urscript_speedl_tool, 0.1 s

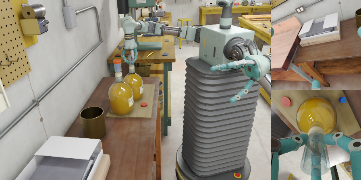R -57 466 1358, 1 100 -1, -29 1 96, 29, tips 0 -22 145, 19 12 145, -20 12 145. L 297 324 705, -96 24 -15, -18 -7 98, 142, tips 0 82 147, 71 -41 147, -71 -41 147. Base. Camera 740, -3 45 90, 100 6 0

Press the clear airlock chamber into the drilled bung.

speedl(in_tool([-0.001, 0.000, 0.017, 0.00, 0.00, 0.00]), a=5) # right
rq_move(230) # right
set_thumb([0.000, 0.000, 0.000]) # right
set_index([0.000, 0.000, 0.000]) # right
set_middle([0.000, 0.000, 0.000]) # right
speedl(in_tool([0.000, 0.000, 0.000, 0.00, 0.00, 0.00]), a=5) # left
rq_move(0) # left
set_thumb([0.000, 0.000, 0.000]) # left
set_index([0.000, 0.000, 0.000]) # left
set_middle([0.000, 0.000, 0.000]) # left
set_base([0.000, 0.000, 0.00])
